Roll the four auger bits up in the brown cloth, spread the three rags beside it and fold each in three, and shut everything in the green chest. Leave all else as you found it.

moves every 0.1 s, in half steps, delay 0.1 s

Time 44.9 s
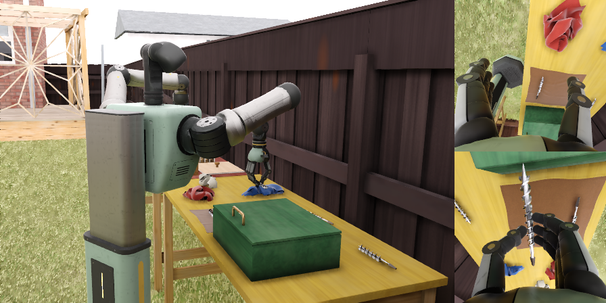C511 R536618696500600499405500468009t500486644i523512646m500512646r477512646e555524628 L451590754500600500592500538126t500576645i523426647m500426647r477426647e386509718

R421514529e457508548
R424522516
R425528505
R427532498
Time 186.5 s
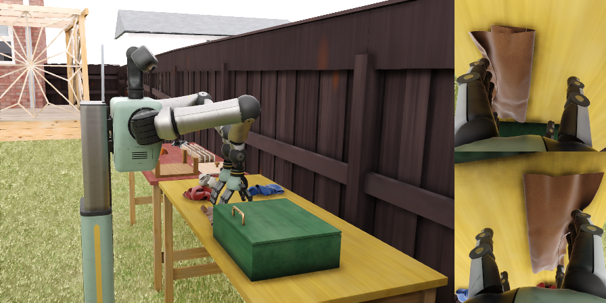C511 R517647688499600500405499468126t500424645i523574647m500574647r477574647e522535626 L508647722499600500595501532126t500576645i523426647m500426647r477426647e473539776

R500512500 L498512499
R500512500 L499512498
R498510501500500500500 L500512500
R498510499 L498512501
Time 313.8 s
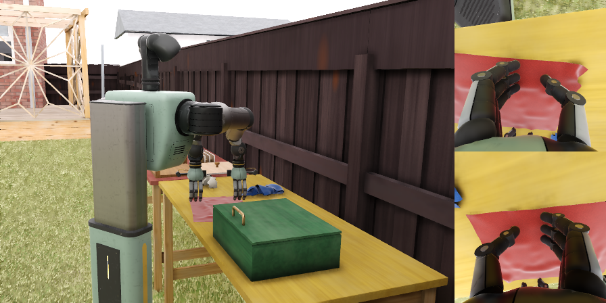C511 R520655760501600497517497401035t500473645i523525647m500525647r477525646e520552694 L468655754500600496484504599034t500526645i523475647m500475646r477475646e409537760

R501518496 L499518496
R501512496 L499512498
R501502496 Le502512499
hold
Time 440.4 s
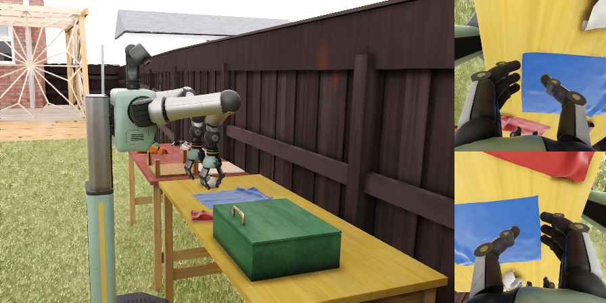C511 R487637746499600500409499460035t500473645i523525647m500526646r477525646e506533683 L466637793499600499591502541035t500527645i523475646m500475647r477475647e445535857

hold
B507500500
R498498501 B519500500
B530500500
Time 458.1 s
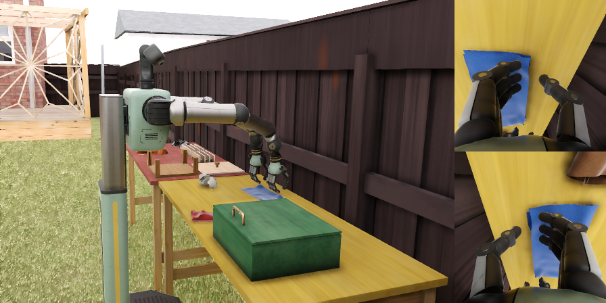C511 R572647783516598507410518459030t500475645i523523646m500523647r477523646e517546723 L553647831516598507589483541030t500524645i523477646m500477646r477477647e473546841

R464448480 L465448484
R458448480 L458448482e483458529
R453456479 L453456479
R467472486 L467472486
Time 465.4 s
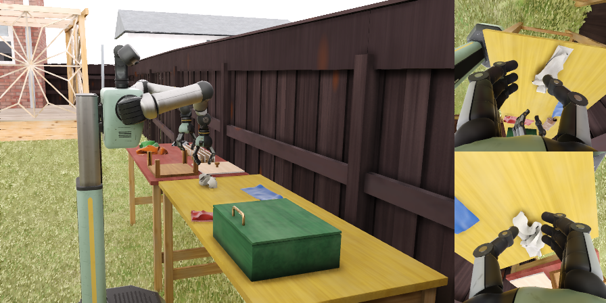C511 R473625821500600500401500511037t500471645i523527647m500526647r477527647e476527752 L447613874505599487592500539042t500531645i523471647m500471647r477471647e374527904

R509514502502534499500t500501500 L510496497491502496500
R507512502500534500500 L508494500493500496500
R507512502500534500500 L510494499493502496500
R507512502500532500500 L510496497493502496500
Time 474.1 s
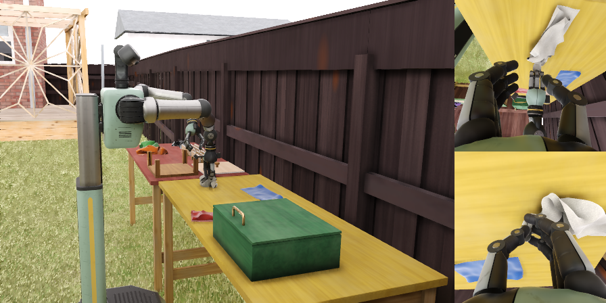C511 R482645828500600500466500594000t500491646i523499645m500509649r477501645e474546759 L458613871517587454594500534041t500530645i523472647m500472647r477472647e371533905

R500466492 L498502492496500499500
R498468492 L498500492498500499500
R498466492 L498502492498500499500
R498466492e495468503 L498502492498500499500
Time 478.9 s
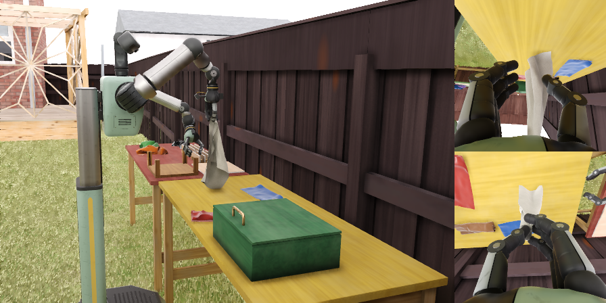C511 R485561811500600499466501594000t500491646i523499645m500509649r477501645e464475738 L458618862522574437594501534041t500530645i523472647m500472647r477472647e372528906

R499456496e499460504 Le518472497
R499460496e502464506 Le518474497
R499462498e502466506 Le516476498
R497468497r500499500e499470504 Le516480498
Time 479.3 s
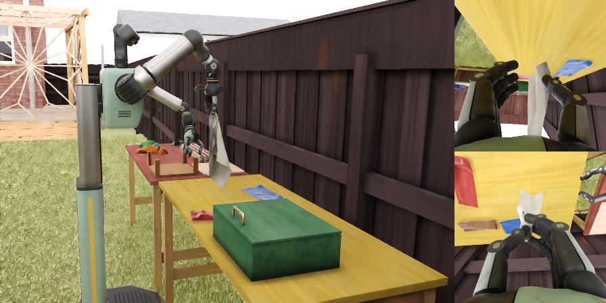C511 R485552811500600499466501594000t500491646i523499645m500509649r477501645e464466738 L458618862522574437594501534041t500530645i523472647m500472647r477472647e375522906

R497472497e499476504 L498498499e512484499
R499476496e499480504 Le510486497
R499480496e499484504 L499494498
R497488497e499492504
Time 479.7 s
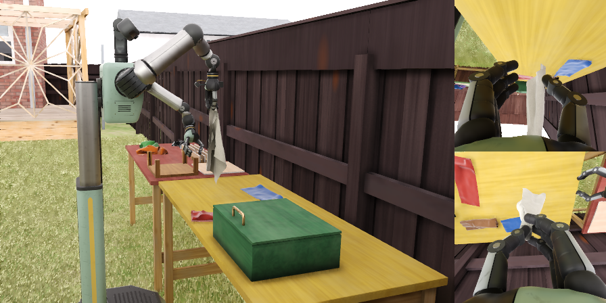C511 R485547811500600499466501594000t500491646i523499645m500509649r477500645e464461738 L458618862522574437594501534041t500530645i523472647m500472647r477472647e377519905

R497492497 L499496496
hold
hold
hold
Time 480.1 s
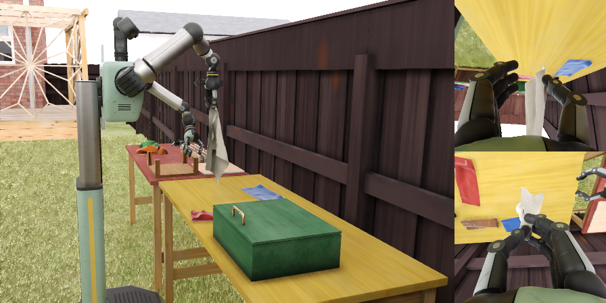C511 R485547811500600499466501594000t500491646i523499645m500509649r477500645e464461738 L458618862522574437594501534041t500530645i523472647m500472647r477472647e377518905

hold
hold
hold
hold
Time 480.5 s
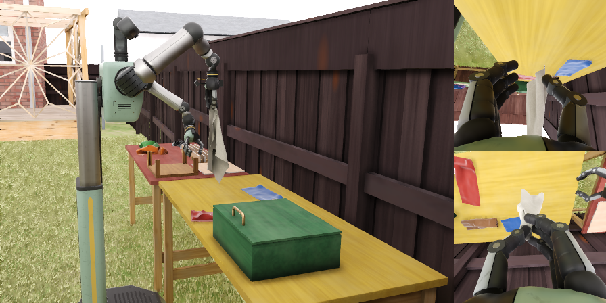C511 R485547811500600499466501594000t500491646i523499645m500509649r477500645e464461738 L458618862522574437594501534041t500530645i523472647m500472647r477472647e377518905

hold
hold
hold
hold
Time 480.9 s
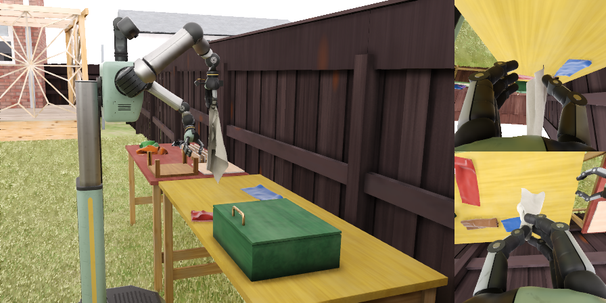C511 R485547811500600499466501594000t500491646i523499645m500509649r477500645e464461738 L458618862522574437594501534041t500530645i523472647m500472647r477472647e377518905

hold
hold
hold
hold
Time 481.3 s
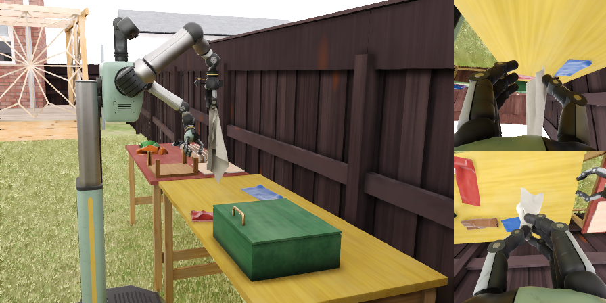C511 R485547811500600499466501594000t500491646i523499645m500509649r477500645e464461738 L458618862522574437594501534041t500530645i523472647m500472647r477472647e377518905

hold
hold
hold
hold
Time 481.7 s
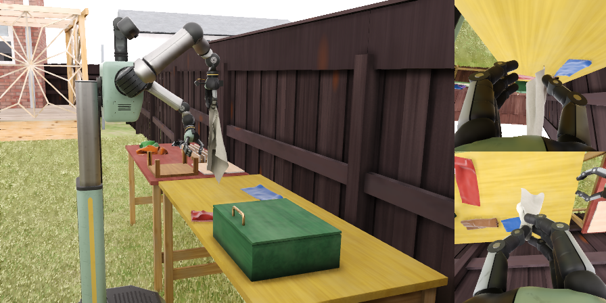C511 R485547811500600499466501594000t500491646i523499645m500509649r477500645e464461738 L458618862522574437594501534041t500530645i523472647m500472647r477472647e377518905

hold
hold
hold
hold
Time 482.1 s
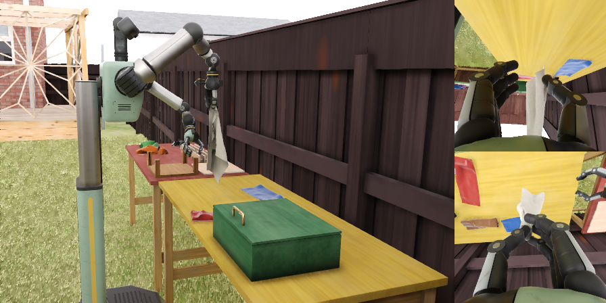C511 R485547811500600499466501594000t500491646i523499645m500509649r477500645e464461738 L458618862522574437594501534041t500530645i523472647m500472647r477472647e377518905

hold
hold
hold
hold
hold
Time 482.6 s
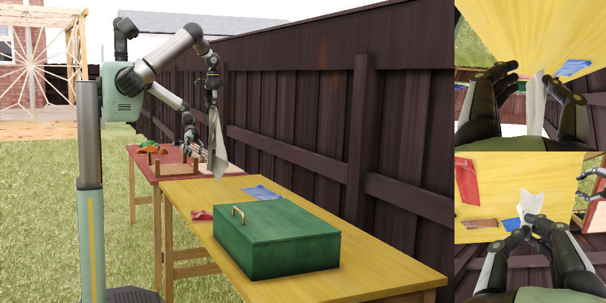C511 R485547811500600499466501594000t500491646i523499645m500509649r477500645e464461738 L458618862522574437594501534041t500530645i523472647m500472647r477472647e377518905

R499498496502502499500 L499498496500498500500t500499500r500501500
R501498498502510499500 L498500484499490498500t500498500i500501500m500501500
R503500497501520502500 L497502472499480498500t500495498i500503499m500503499r500503499
R503500497501524502500e496502509 L496502468499476498500t500499500i500501500m500501500r500501500
R503498497500524500500 L496502468499476496500i500501500m500501500r500501500
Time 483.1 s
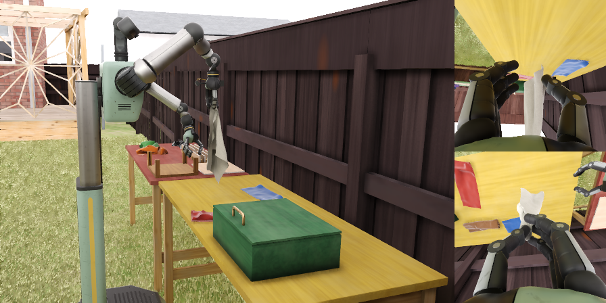C511 R486547811499600500476500597000t500491646i523499645m500509649r477500645e465461738 L458619859529574439590500543037t500527645i523473646m500473646r477473646e372520906

R505496497499522498500e494498510 L498502468499476496500
R507498496500524500500 L497502466499476498500i500501500m500501500
R507500496500524500500 L497502466499476498500
R510500497502524499500 L498502468499476496500
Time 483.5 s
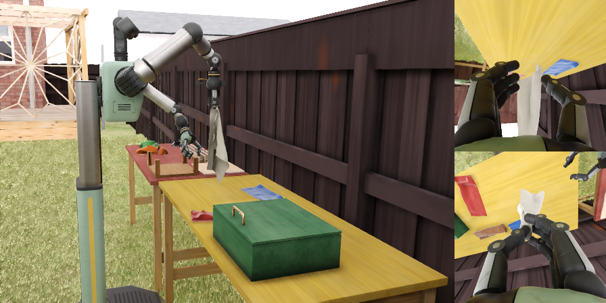C511 R487547811500600500493500600000t500491646i523499645m500509649r477500645e464461739 L458619852541573445581499558037t500528645i523474646m500474646r477474647e367522906

R510498497502524499500 L498502468499474496500
R509498496500524500500 L497502466497474497500
R508498498500524500500e493500512 L497502466497476497500
R508498500500524500500e488494511 L497502466499476498500
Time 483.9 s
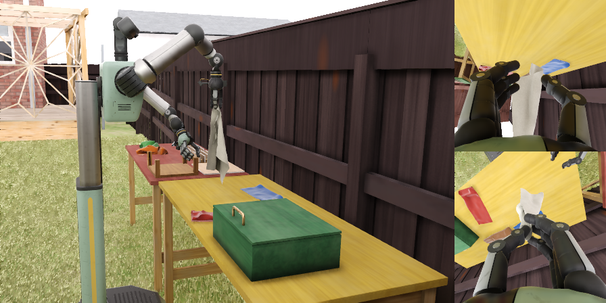C511 R490547811500600500511500599000t500491646i523499645m500509649r477500645e465462740 L458620846552571452569498573037t500528645i523474646m500474646r477474647e364524906

R510498497500524500500e494498510 L498502468499476498500
R510498497502524499500 L498502468499476496500
R510500497502524499500 L499504465499478496500
R512498497500524500500 L501504465499478498500
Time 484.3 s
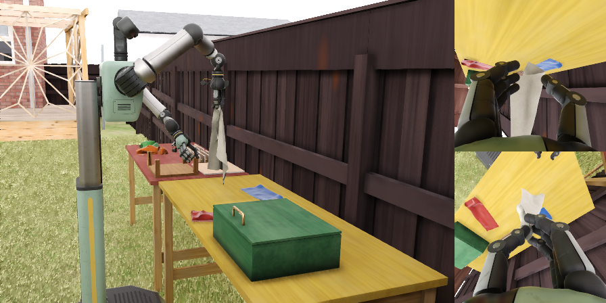C511 R492547812500600500529500596000t500491646i523499645m500509649r477500645e465462740 L458621839561569462554498584037t500528645i523474646m500474646r477474647e365528905

R512498497500524500500 L504502466499476498500
R510498497500524500500e495504512 L505502470499476496500
R508498498500524500500e490498511 L507504471499478496500
R508498498500522500500e493500512 L509504471499480498500
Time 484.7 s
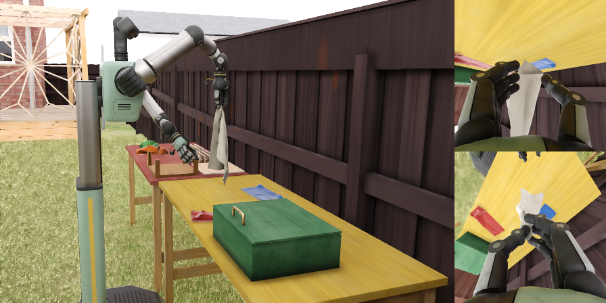C511 R495547812499600500546500589000t500491646i523499645m500509649r477500645e464463742 L460622833568568473539498592037t500528645i523474646m500474646r477474647e370533904

R510498497502522499500 L511504470499480498500
R510500497502524499500 L513506470499480498500e544530486
R510498497500524500500 L515504469499480496500e545532484
R510498497500524500500 L515502471501480496500
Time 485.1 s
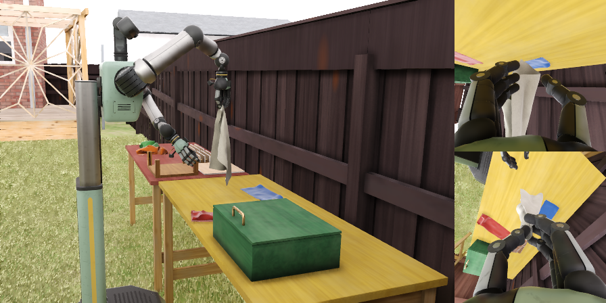C511 R497547812500600501561500579000t500491646i523499645m500509649r477500645e465464743 L462624827572567482525499597037t500528645i523474646m500474646r477474647e378540901

R507498496500524500500 L513504472501480498500
R505498497500524500500e498502509 L511506472499480498500
R505498497500524500500 L513504472499478496500
R503498497500524500500e496502509 L513504472499480496500
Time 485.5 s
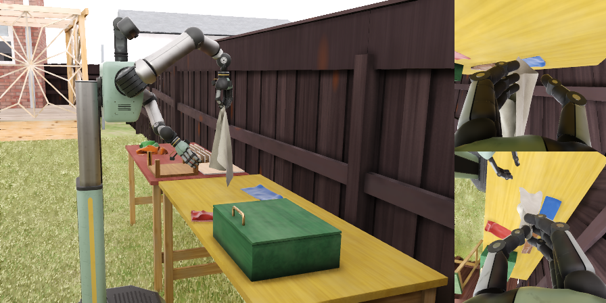C511 R499546812499600500574500567000t500492646i523499645m500509649r477500645e465465744 L466625822575565493510499600037t500528645i523474646m500474646r477474647e387548896

R503500497500524500500 L513504470499480498500
R503498497502522499500 L513504472499480498500
R501500498502514499500
L500500492501496498500
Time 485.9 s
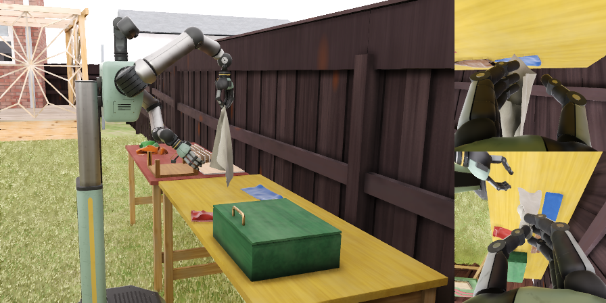C511 R500547813499600501585500553000t500492646i523499645m500509649r477500645e465465744 L469626817576565503495501600037t500528645i523474646m500474646r477474647e394556889

hold
hold
hold
hold
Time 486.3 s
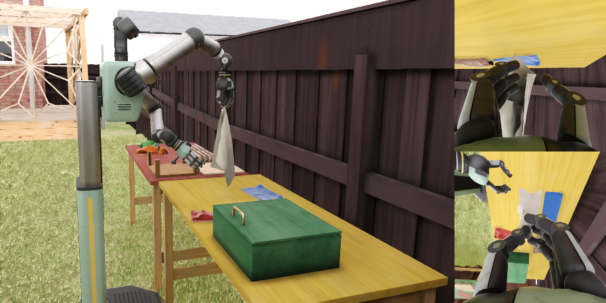C511 R500547813500600501585500553000t500492646i523499645m500509649r477500645e465465744 L469626817577564504495500600037t500528645i523474646m500474646r477474647e395557888

hold
hold
hold
hold
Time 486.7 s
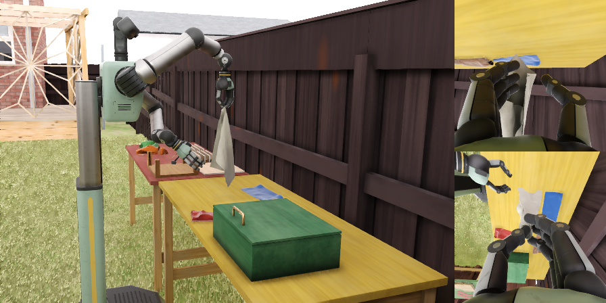C511 R501547813500600501585500553000t500492646i523499645m500509649r477500645e465465744 L469626817577564504495500600037t500528645i523474646m500474646r477474647e395557888

hold
hold
hold
hold
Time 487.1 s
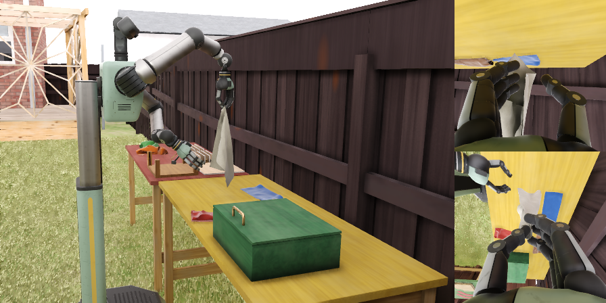C511 R501547813500600501585500553000t500492646i523499645m500509649r477500645e465465744 L469626817577564504495500600037t500528645i523474646m500474646r477474647e395557888

hold
hold
hold
hold
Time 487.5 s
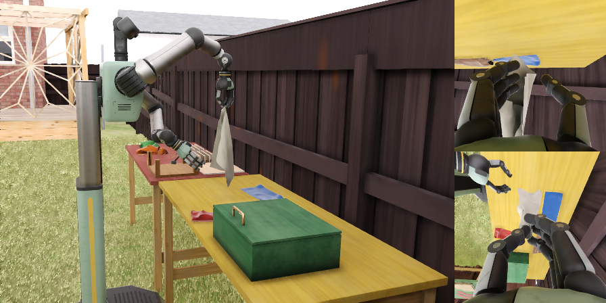C511 R501547813500600501585500553000t500492646i523499645m500509649r477500645e465465744 L469626817577564504495500600037t500528645i523474646m500474646r477474647e395557888

hold
hold
hold
hold
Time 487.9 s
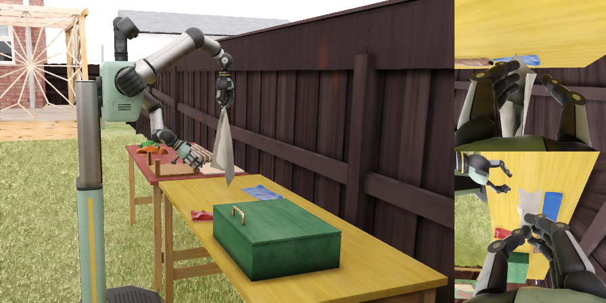C511 R501547813500600501585500553000t500492646i523499645m500509649r477500645e465465744 L469626817577564504495500600037t500528645i523474646m500474646r477474647e395557888

hold
L508498492t500499500r500501500
L520496489t500498500
R499498496 L524496488t500495499i500502500m500502500r500503500
L522496488t500499500i500499500m500499500r500501500
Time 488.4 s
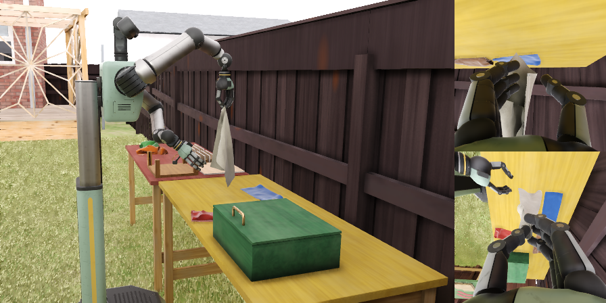C511 R501547813500600501585500553000t500492646i523499645m500509649r477500645e465465744 L472626816577564504495500600036t500527645i523474646m500474646r477474647e396557887

L522496488t500496499i500502500m500502500r500502500
L522496490t500501500r500501500
L519498493t500501500
L518500497t500501500
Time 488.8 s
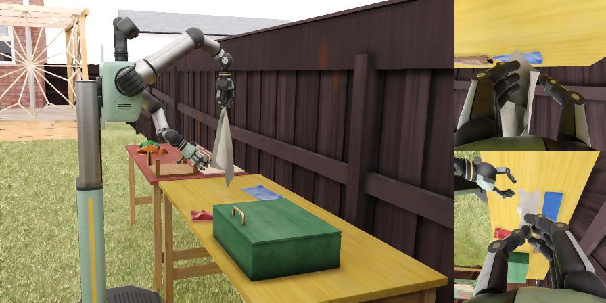C511 R501547813500600501585500553000t500492646i523499645m500509649r477500645e465465744 L477625814577564504495500600032t500525645i523476646m500476646r477476647e397558886

L518498499
L517498502r500499500
L517498502
L515498502
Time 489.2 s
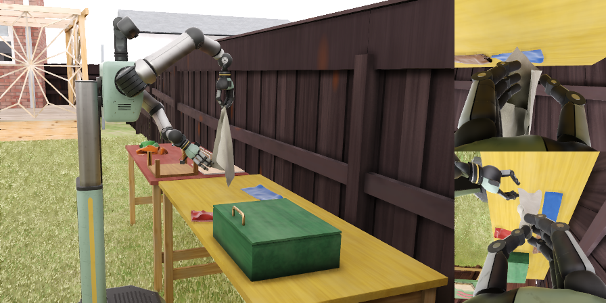C511 R501547813500600501585500553000t500492646i523499645m500509649r477500645e465465744 L482625815577564505494500600032t500526645i523476646m500476646r477476647e397559886

L517498502
L515500502
L508500500
hold
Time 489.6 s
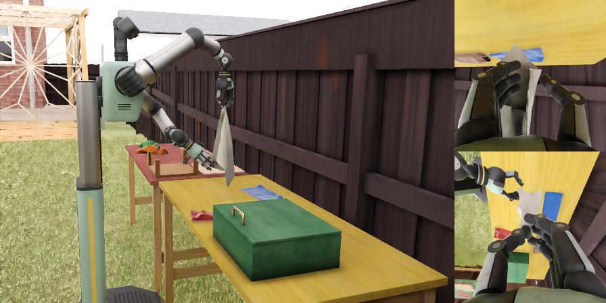C511 R501547813500600501585500553000t500492646i523499645m500509649r477500645e465465744 L485625816577564504494500600032t500526645i523476646m500476646r477476647e397559886

hold
hold
Lt500497500i500503500m500503500r500504500
Lt500496500i500504500m500504500r500505500
Lt500496500i500504500m500504500r500505500
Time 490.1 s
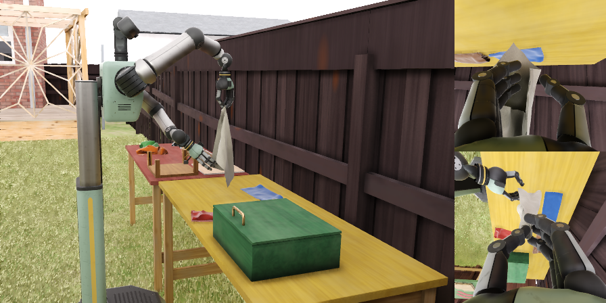C511 R501547813500600501585500553000t500492646i523499645m500509649r477500645e465465744 L485625816577564504495500600028t500524645i523478646m500478646r477478647e396559886

Lt500496500i500504500m500504500r500505500
Lt500496500i500504500m500504500r500505500
Lt500496500i500504500m500504500r500505500
Lt500496500i500504500m500504500r500505500
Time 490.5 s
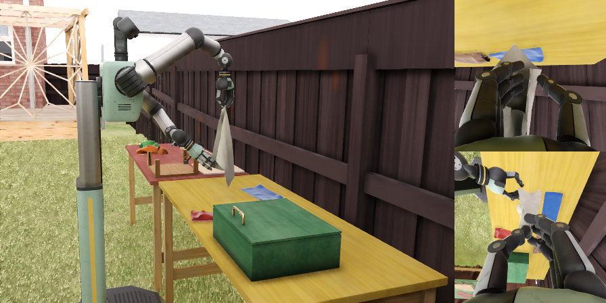C511 R501547813500600501585500553000t500492646i523499645m500509649r477500645e465465744 L485625816577564504495500600020t500520645i523483646m500483646r477484647e396559886

Lt500496500i500504500m500504500r500505500
Lt500496500i500504500m500504500r500505500
Lt500496500i500504500m500504500r500505500
Lt500496500i500504500m500504500r500505500
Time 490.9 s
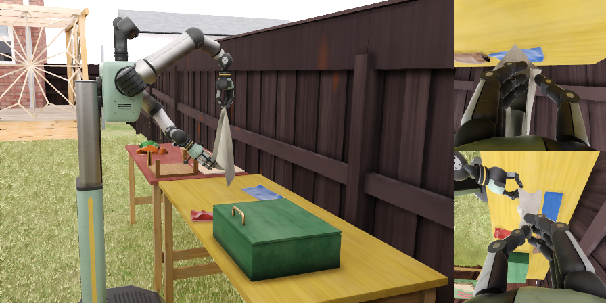C511 R501547813500600501585500553000t500492646i523499645m500509649r477500645e465465744 L485625816577564504495500600011t500515645i523487646m500487646r477489647e396559886

Lt500496500i500504500m500505500r500505500
Lt500496500i500505500m500505500r500505500
Lt500496500i500505500m500505500r500506500
Lt500496500i500505500m500505500r500506499
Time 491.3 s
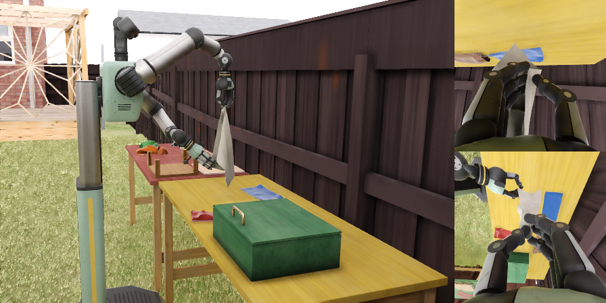C511 R501547813500600501585500553000t500492646i523499645m500509649r477500645e465465744 L485625816577564504495500600001t500511645i523492647m500492647r477495647e396559886

Lt500496500i500505500m500505500
Lt500495500i500505500m500506500r500503500
Lt500494500i500505500m500507499
Lt500497499i500501500m500504498
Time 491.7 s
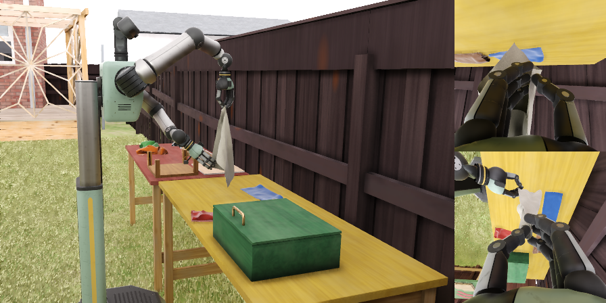C511 R501547813500600501585500553000t500492646i523499645m500509649r477500645e465465744 L485625816577564504495500600000t500511646i523497647m500493649r477499647e396559886

Lt500492497i500502499m500507497r500503499
Lt500488495i500504498m500509496r500504498
Lr500504498
hold
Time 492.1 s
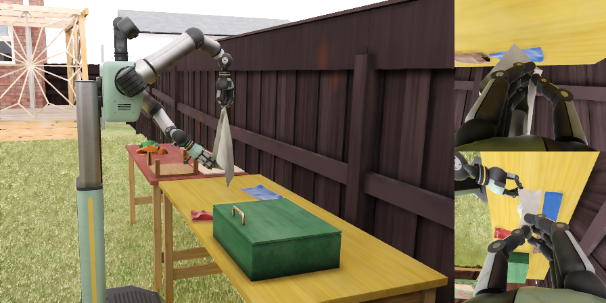C511 R501547813500600501585500553000t500492646i523499645m500509649r477500645e465465744 L485625816577564504495500600000t500509646i523501645m500492649r477502645e396559886

hold
Lm500511496
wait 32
L499498498
R498498492499498498500 L499496502502502501500
R501498487499494498500 L499494511505506503500
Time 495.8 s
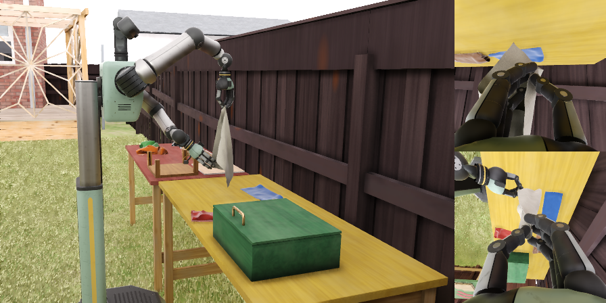C511 R501547812500600500585500553000t500492646i523499645m500509649r477500645e465465744 L486625816577564504495499600000t500508646i523502645m500491649r477503645e396559886

R501498487499492498500 L500490515505508505500
R500498485499492498500 L498490515505510505500
R502498485498490499500 L498490517505510505500
R502498485498490499500 L501488518507510504500
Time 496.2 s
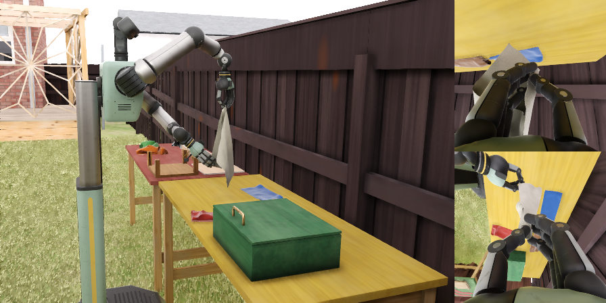C511 R502547810501600500581499559000t500492646i523499645m500509649r477500645e465464743 L486623820575566502502495600000t500508646i523502645m500491649r477504645e393556889

R502500485499490496500 L499486521507510504500
R504500482499490496500 L499484519507512504500
R503498481499488496500 L499482521508512506500
R503496481499488496500 L500482523508512508500
